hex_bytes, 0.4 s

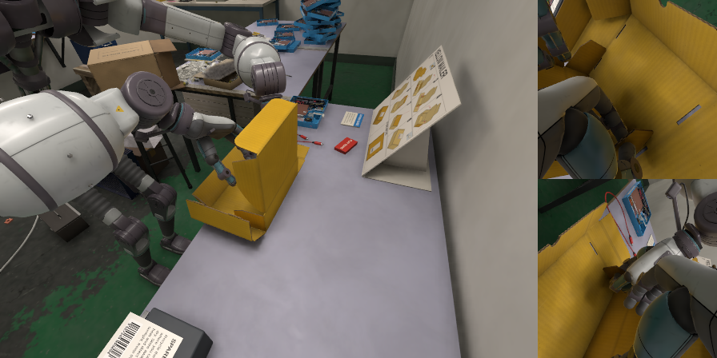R -88 395 449, 50 79 -34, 48 8 87, 71, tips 21 12 153, 30 103 154, 6 104 154. L 18 499 578, 41 91 7, 35 -23 91, 0, tips 29 -47 131, 27 -67 136, 9 -56 78. Base. Camera 533, -4 70 72, 100 5 0

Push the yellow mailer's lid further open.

50DA867BE85763F8297598038237FF7FF7E77FD800805801800800800800800800FFF800800800800800800800800800800800800
